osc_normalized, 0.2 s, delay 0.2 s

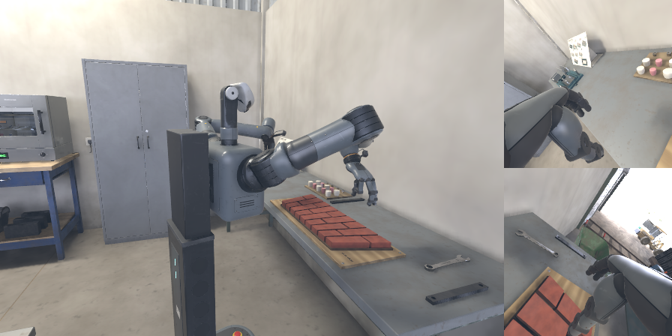R 492 -266 205, 0 -1 -100, -29 -96 1, 91, tips 17 -7 124, 28 100 125, 6 101 125, -13 40 66. L 519 397 252, 1 0 -100, -57 -82 0, 64, tips 16 -6 123, 27 -87 125, 6 -87 125, -13 -40 67. Base. Camera -368 -863 530, 50 84 -22, 86 -51 1

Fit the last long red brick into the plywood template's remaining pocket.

[-0.032, -0.081, 0.042, 0.000, 0.000, 0.000, -0.89, 0.000, 0.000, 0.000, 0.000, 0.000, 0.000, 0.000, 0.000, 0.000, 0.000, 0.000, 0.000, 0.000, 0.000, 0.000, 0.000, 0.000, 0.000, -0.34, 0.000, 0.000, 0.000, 0.000, 0.000, 0.000, 0.000, 0.000, 0.000, 0.000, 0.000, 0.000, 0.000, 0.000, 0.000]
